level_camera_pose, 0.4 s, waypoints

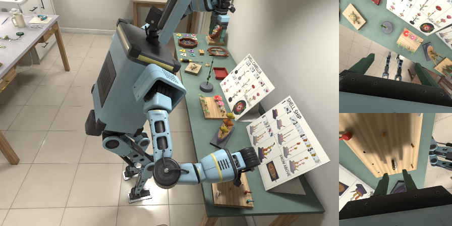R 346 808 558, 2 90 43, -100 0 4, 38. L 300 447 1182, 0 100 0, 33 0 -94, 110. Base. Camera 890, 5 66 75, 100 -8 0
R587702389502590543400500504038 L575612546500600500533500406110 B500500500

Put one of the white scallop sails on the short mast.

R586712389502591541400500504038
